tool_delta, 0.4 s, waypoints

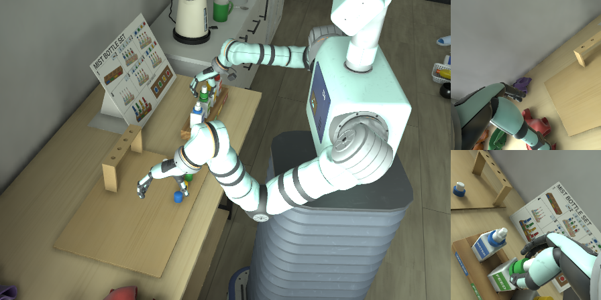R -5 994 1427, 1 100 1, -100 1 4, 37, tips 13 14 104, 20 64 105, 5 65 105. L -81 822 774, 0 100 0, 100 0 2, 81, tips 13 10 103, 18 -89 104, 3 -89 105. Base. Camera 1926, 5 66 75, 100 -7 0

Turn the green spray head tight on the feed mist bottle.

R498498498499500404499t500499500i500500500m500500500 L499500500500500500500 B500500500
